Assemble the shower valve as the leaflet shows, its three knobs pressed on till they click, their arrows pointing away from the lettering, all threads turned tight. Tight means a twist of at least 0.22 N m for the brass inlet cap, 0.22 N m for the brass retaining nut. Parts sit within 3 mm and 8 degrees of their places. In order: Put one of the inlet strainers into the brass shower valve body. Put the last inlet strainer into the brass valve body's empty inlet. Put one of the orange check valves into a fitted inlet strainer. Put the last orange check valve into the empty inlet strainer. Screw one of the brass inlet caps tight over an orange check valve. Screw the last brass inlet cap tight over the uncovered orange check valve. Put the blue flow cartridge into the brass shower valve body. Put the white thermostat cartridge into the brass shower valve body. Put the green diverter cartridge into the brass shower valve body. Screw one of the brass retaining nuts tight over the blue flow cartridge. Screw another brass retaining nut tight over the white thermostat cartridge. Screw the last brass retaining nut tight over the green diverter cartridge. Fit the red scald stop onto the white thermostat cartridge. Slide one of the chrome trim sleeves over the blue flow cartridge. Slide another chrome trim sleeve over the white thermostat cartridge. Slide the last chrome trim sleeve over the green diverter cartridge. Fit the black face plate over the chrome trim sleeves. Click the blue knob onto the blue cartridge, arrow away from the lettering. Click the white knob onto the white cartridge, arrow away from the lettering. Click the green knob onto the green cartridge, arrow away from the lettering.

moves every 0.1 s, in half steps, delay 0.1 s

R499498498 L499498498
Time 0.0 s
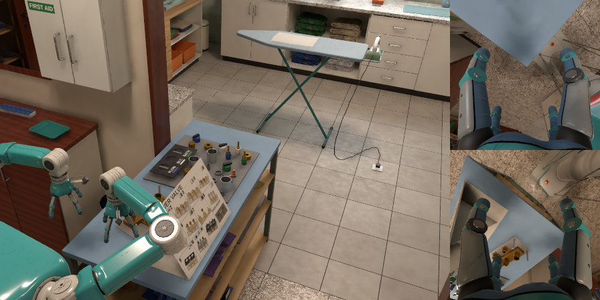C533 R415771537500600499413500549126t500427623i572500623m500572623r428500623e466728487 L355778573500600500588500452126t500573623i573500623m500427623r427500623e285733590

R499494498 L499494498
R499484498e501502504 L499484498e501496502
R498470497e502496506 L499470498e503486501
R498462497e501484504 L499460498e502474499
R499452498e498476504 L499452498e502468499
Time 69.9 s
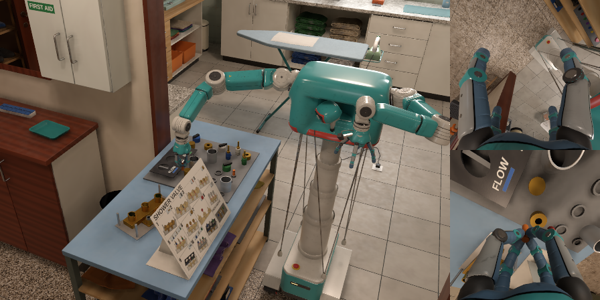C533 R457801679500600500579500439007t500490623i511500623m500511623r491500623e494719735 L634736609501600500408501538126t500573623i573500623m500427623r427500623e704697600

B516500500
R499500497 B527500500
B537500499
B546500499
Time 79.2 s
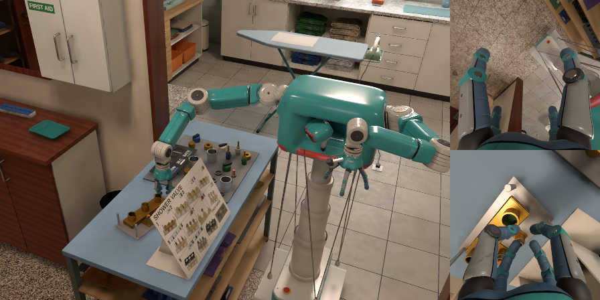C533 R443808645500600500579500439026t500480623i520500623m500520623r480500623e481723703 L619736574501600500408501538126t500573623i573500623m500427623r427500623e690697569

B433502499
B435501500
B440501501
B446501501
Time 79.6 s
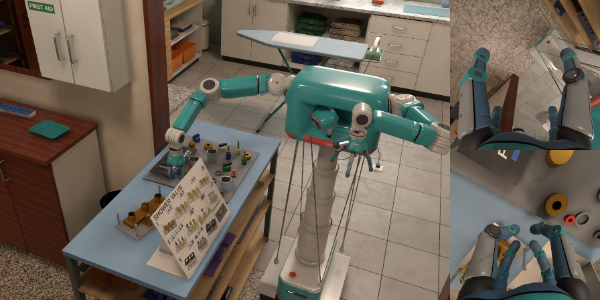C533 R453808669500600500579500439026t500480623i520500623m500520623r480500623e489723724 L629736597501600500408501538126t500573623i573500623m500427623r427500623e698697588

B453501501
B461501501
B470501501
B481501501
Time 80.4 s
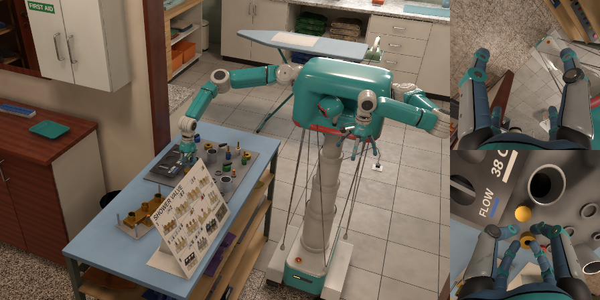C533 R462808692500600500579500439026t500480623i520500623m500520623r480500623e499723747 L638736620501600500408501539126t500573623i573500623m500427623r427500623e708697612

hold
R522498503 B500500500
R548500502
R577498507
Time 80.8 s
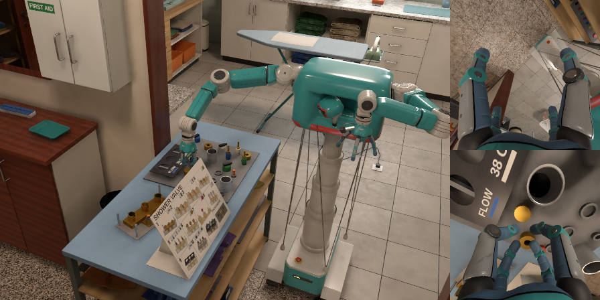C533 R466808693500600500579500439026t500480623i520500623m500520623r480500623e499721750 L638736621501600500408501539126t500573623i573500623m500427623r427500623e708697612

R600498509
R614500510
R620500510
R620500510
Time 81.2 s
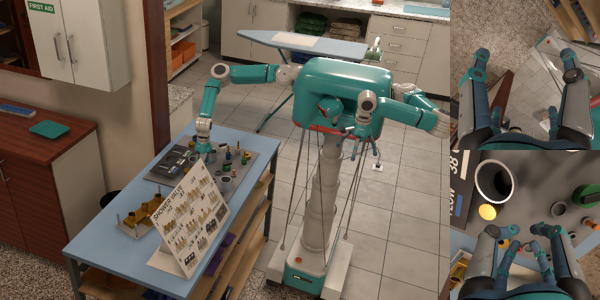C533 R484808695500600500579501439026t500480623i520500623m500520623r480500623e499717755 L638736621501600500408501539126t500573623i573500623m500427623r427500623e708697612

R621502508
R617506508
R606510509
R571520507
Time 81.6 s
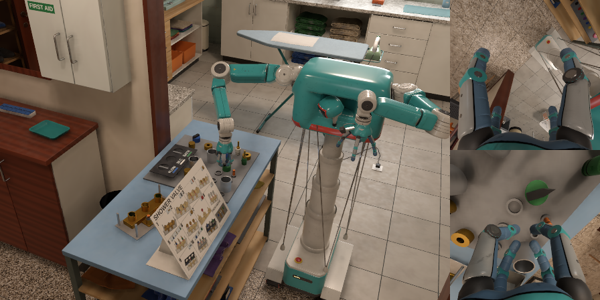C533 R513809697500600500579500439026t500480623i520500623m500520623r480500623e499719757 L638736621501600500408501539126t500573623i573500623m500427623r427500623e708697612

R532530504
R510522501
hold
hold
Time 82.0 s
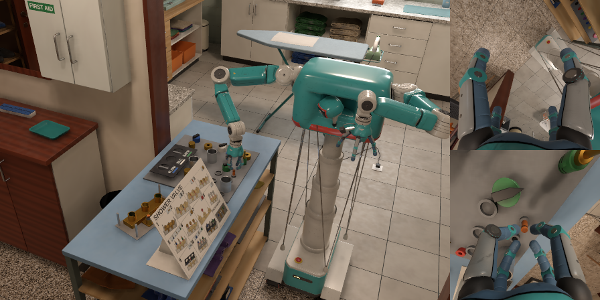C533 R520814697500600500579500438026t500480623i520500623m500520623r480500623e500723755 L638736621501600500408501539126t500573623i573500623m500427623r427500623e708697612

hold
R498512499
R498526499
R499530502
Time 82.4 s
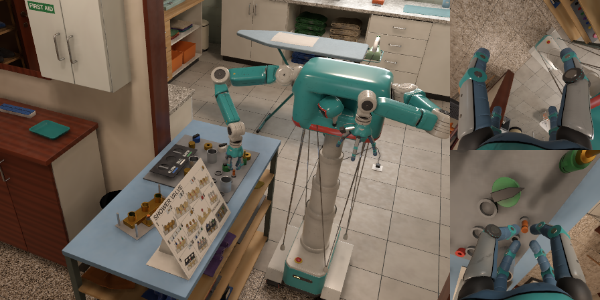C533 R520816697500600500579500438026t500480623i520500623m500520623r480500623e500725755 L638736621501600500408501539126t500573623i573500623m500427623r427500623e708697612

R499526502e501512490
Re500506492
R500502500498500501500
hold
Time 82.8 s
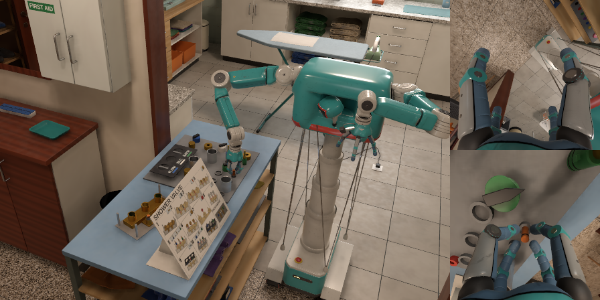C533 R520821697500600500579500438026t500480623i520500623m500520623r480500623e500727754 L638736621501600500408501539126t500573623i573500623m500427623r427500623e708697612

Rt500504500i496500500m500496500r504500500
Rt500505500r505500500
Rt500505500i495500500m500495500r505500500
Rt500505500i495500500m500495500r505500500
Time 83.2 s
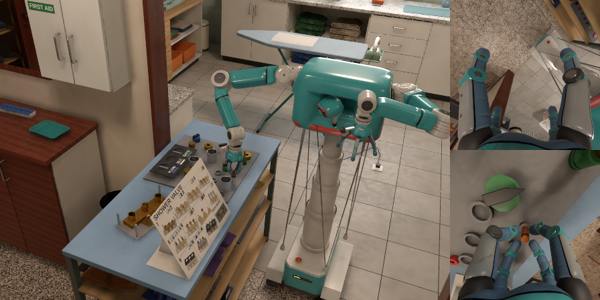C533 R520821697500600499579500438019t500484623i517500623m500517623r484500623e500727754 L638736621501600500408501539126t500573623i573500623m500427623r427500623e708697612

Rt500505500i495500500m500495500r505500500
Rt500505500i495500500m500495500r506500500
Rt500505500i495500500m500495500r506500500
Rt500501499i499500499m500499499r502500499
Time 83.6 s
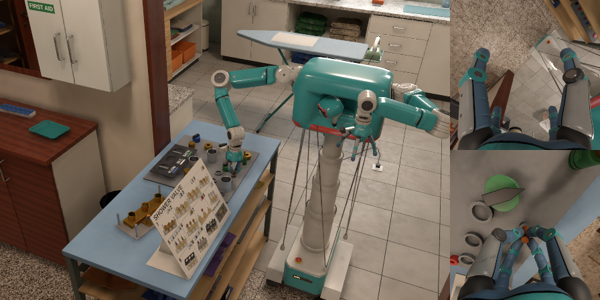C533 R520821697500600499579500438010t500489623i512500623m500513624r488500624e500727754 L638736621501600500408501539126t500573623i573500623m500427623r427500623e708697612

Rt500505497i493500496m500492496r507500496
Rt500509494i486500492m500486492r513500492
Rt500512493i483500490m500483490r517500490
hold
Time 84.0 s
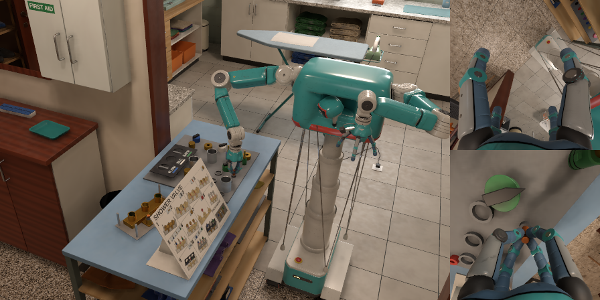C533 R520821697500600499579500438008t500490623i511500623m500511623r490500623e500727754 L638736621501600500408501539126t500573623i573500623m500427623r427500623e708697612

hold
R499474502
R496448501
R471434493
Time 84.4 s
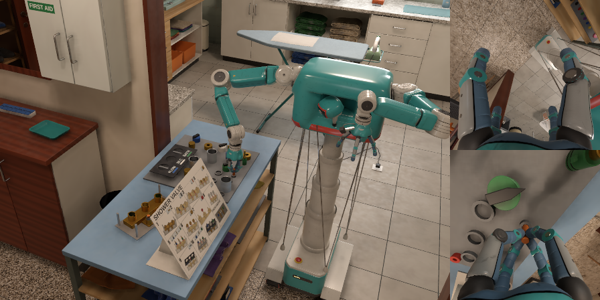C533 R519818697500600499579500438007t500490623i511500623m500511623r490500623e500725754 L638736621501600500408501539126t500573623i573500623m500427623r427500623e708697612

R439434488
R406450480
R384468477
R374476474
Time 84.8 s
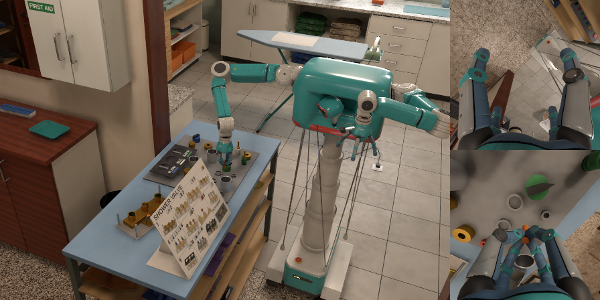C533 R504806693500600499579500439007t500490623i511500623m500511623r490500623e499716756 L639736621500600500408501539126t500573623i573500623m500427623r427500623e708697612

R374478474
R378478473
R387478478502500501500
R413482484
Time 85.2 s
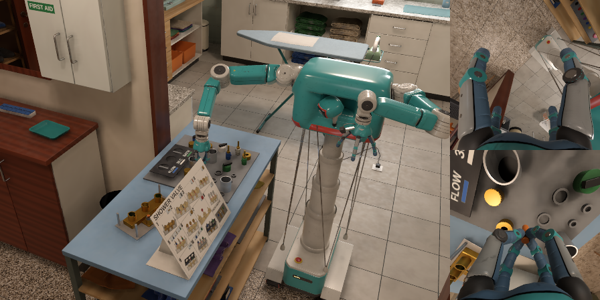C533 R474802687500600500579500438007t500490623i511500623m500511623r490500623e499719749 L638736621500600500408501539126t500573623i573500623m500427623r427500623e708697612

R441488488
R470494495
hold
hold
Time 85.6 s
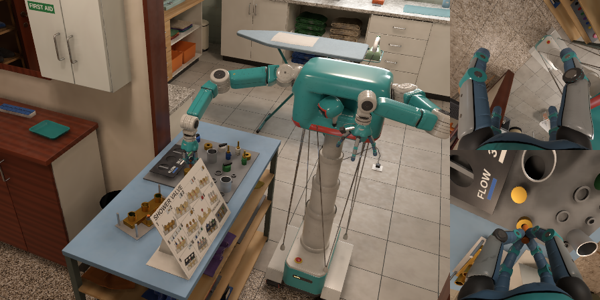C533 R466801685500600500579500439007t500490623i511500623m500511623r490500623e499721744 L638736621501600500408501539126t500573623i573500623m500427623r427500623e708697612

hold
hold
B506500500
B518500500
B530500500
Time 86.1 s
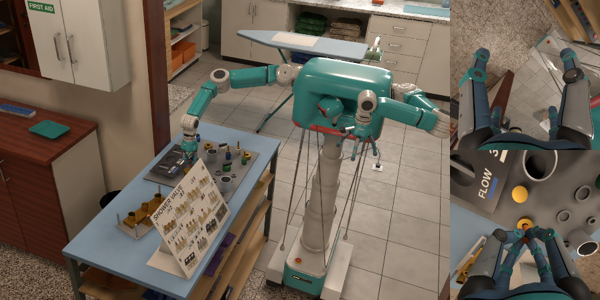C533 R465800683499600500579500439007t500490623i511500623m500511623r490500623e497721741 L638735619500600499408501539126t500573623i573500623m500427623r427500623e707697609

B540500500
B549500500
B556500500
B561500500
